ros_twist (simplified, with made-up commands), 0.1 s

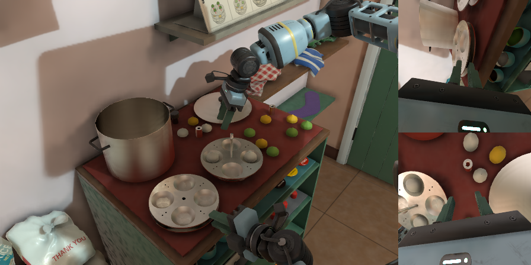R 536 -358 73, 27 17 -95, 47 -88 -2, 48. L 453 9 49, 84 -42 -33, -29 15 -94, 16. Base. Camera 305 495 699, 28 -75 -60, -95 -32 -4

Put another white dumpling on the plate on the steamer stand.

right_twist: {linear: {x: 0.124, y: -0.073, z: -0.014}, angular: {x: 0.17, y: -0.30, z: 0.23}}
right_gripper: {position: 0.048}
left_twist: {linear: {x: 0.000, y: 0.000, z: 0.000}, angular: {x: 0.00, y: 0.00, z: 0.00}}
left_gripper: {position: 0.016}
cmd_vel: {linear: {x: 0.000, y: 0.000}, angular: {z: 0.00}}
